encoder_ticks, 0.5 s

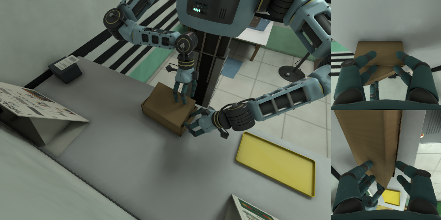R joints 64 22 -88 118 48 -84 -79, 370 37 120, 28 19 -94, -96 12 -26, 45, tips 19 -35 132, 19 26 131, -19 33 131, -19 -33 131. L joints 73 51 -100 95 -64 48 18, 448 112 77, -8 -62 -78, 99 -12 0, 39, tips 19 28 131, 19 -28 131, -19 -29 131, -19 26 131. Torso joints 792. Base. Camera 792 179 653, -50 -28 -82, -48 88 -1
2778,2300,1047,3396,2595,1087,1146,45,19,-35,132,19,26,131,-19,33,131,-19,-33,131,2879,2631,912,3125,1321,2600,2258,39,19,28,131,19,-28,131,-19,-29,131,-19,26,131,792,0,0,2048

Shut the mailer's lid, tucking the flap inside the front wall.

2735,2304,1092,3301,2761,1132,1054,45,18,-28,130,19,32,131,-19,33,131,-19,-33,131,2877,2622,903,3123,1304,2586,2268,40,19,28,131,19,-28,131,-19,-23,132,-19,28,132,791,0,0,2048
